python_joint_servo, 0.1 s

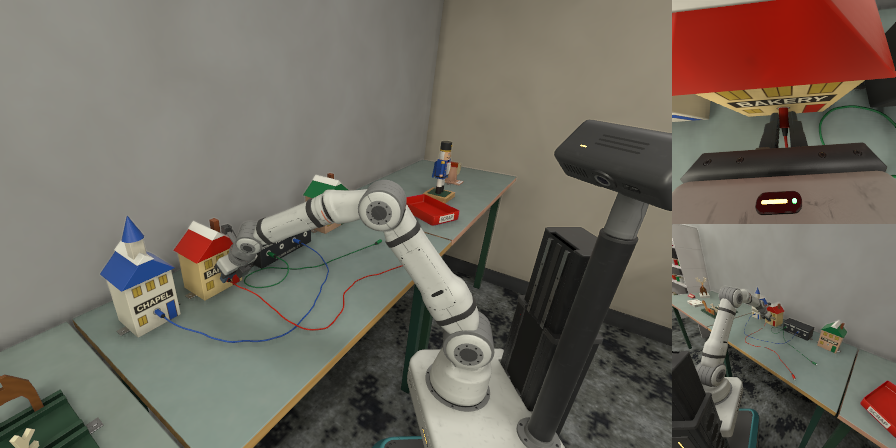R joints 19 31 87 -24 29 38, 717 -267 59, 47 -37 -80, -63 -78 -1, 13. Torso joints 351. Base. Camera 420 657 673, -4 -90 -42, -100 3 2
arm.servo_j([0.323, 0.534, 1.521, -0.419, 0.511, 0.663])
arm.gripper.move(0.013)
torso.move(0.351)
base.move(0.000, 0.000, 0.000)

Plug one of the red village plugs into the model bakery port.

arm.servo_j([0.324, 0.532, 1.521, -0.416, 0.513, 0.659])
arm.gripper.move(0.000)
